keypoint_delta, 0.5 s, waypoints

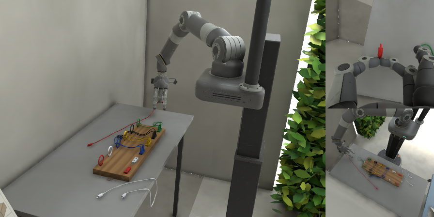R 27 767 2070, 0 100 0, -4 0 -100, 0, tips 0 -11 159, 30 94 177, 0 7 161, -30 94 177. Base. Camera 851, 2 37 93, 100 -6 0

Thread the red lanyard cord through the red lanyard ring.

R410490440500500500500500500t500515489i500500500m500476483r500499500 B500500500
